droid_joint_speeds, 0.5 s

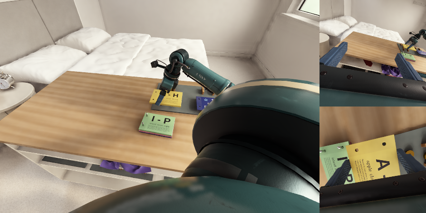R joints 11 59 2 103 -110 90 -21, 445 -420 88, 30 19 -94, 55 -83 0, 104. L joints 1 38 47 115 -67 82 -40, 390 371 311, 65 -76 -7, -76 -65 -1, 110. Torso joints 329. Base. Head -45 44. Camera 87 -58 501, 51 -51 -69, -71 -71 0

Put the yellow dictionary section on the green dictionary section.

[-0.41, -0.09, 0.11, 0.73, -0.21, 0.02, 0.58, 0.14, 0.00, 0.00, 0.00, 0.00, 0.00, 0.00, -0.01, 0.00, 0.002, 0.000, 0.000, 0.000, 0.00, 0.00]
